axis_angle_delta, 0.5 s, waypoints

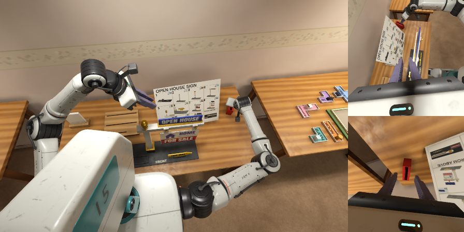R 554 -627 130, 46 -27 -85, 48 88 -2, 61. L 415 -110 466, 14 -53 -84, -96 -28 1, 21. Base. Camera 34 -135 1008, 49 -9 -87, -15 -99 2

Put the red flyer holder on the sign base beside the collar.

right position: 0.3 -0.9 -5.1; rotation: 0.38 0.23 0.89 4.7
left position: 0.0 0.0 0.0
base: 0.0 0.0 0.0
